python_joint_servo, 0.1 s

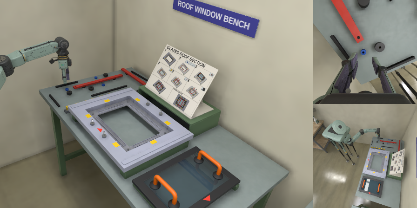R joints -73 98 85 60 -95 -99 32, 701 439 88, 0 -1 -100, -34 -94 1, 40. Torso joints 604. Base. Camera 389 -1218 953, 45 72 -53, 87 -48 8
arm.servo_j([-1.281, 1.717, 1.484, 1.051, -1.665, -1.721, 0.560])
arm.gripper.move(0.040)
torso.move(0.604)
base.move(0.000, 0.000, 0.000)

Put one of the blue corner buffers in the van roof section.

arm.servo_j([-1.276, 1.699, 1.493, 1.051, -1.643, -1.703, 0.564])
